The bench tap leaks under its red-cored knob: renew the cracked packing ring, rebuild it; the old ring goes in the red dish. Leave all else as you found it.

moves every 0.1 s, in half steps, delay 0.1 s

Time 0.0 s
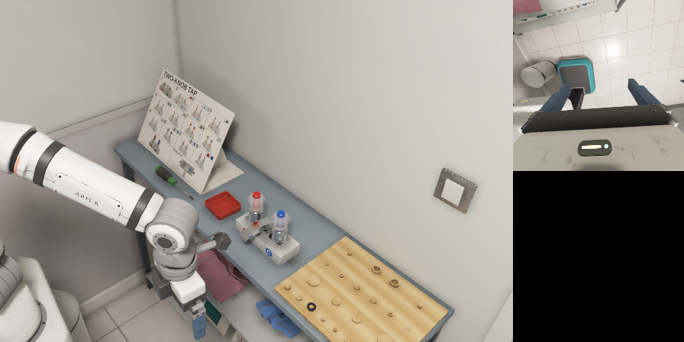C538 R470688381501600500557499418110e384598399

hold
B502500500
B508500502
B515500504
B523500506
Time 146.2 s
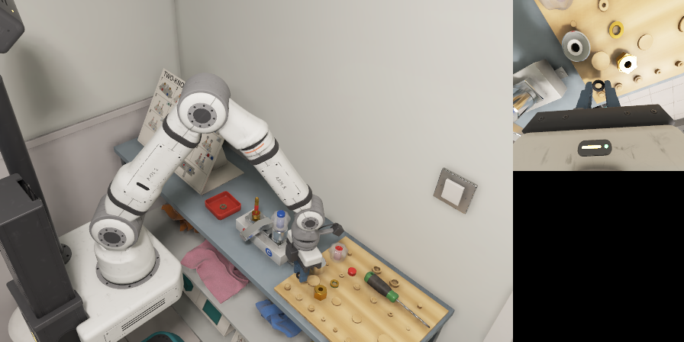C538 R536743449500600500536500407022e477613451

R492460514500496500500
R485442526500494500500
R476424540500492500500
R470414550500490500500
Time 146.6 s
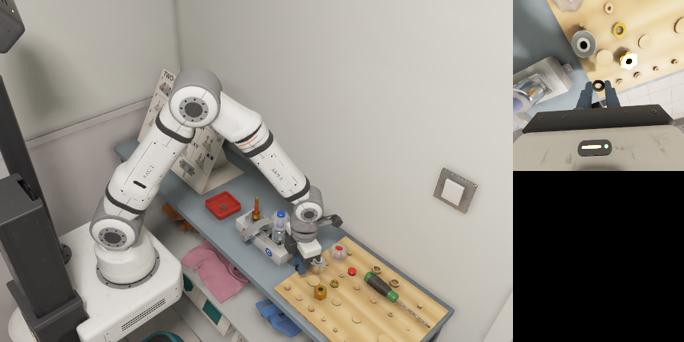C538 R534736452500600500538500407022e471609452

R468412558500490500500
R466416561500488500500
R462428568500486500500
R456442574502486501500
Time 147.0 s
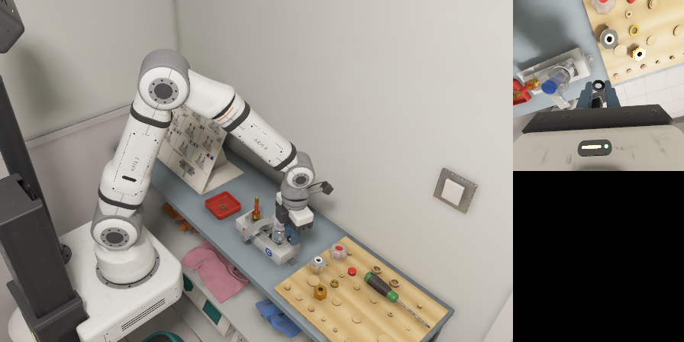C538 R528719463501600500544499410022e456602456

R452464585501484503500
R449484590501482503500
R445502596500482500500
R446512594500482500500
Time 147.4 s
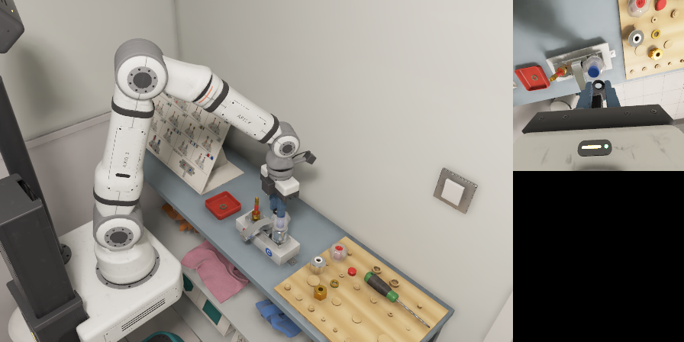C538 R518711479500600499554500416022e445599459

R451520587502484501500
R459528573502486501500
R472530551502490501500
R483526529502494501500
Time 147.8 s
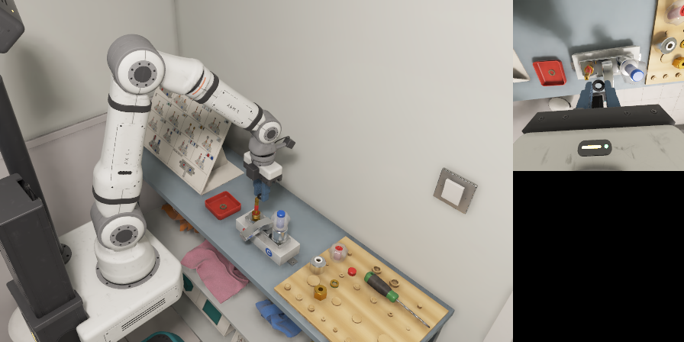C538 R508714497500600499563499423022e443599463

R492518514
R497512505
hold
hold
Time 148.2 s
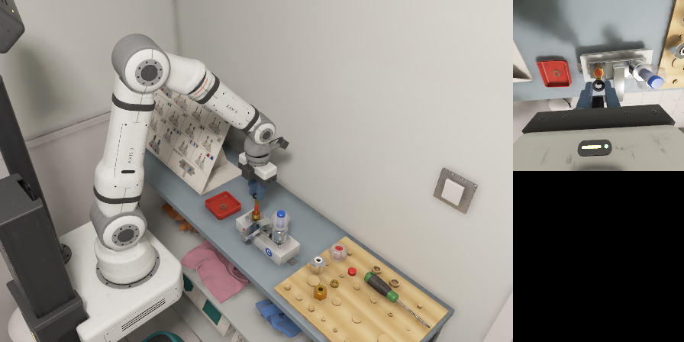C538 R506718501500600500565500424022e445599466

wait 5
R500500500
R500502500
R502506501
R502508501
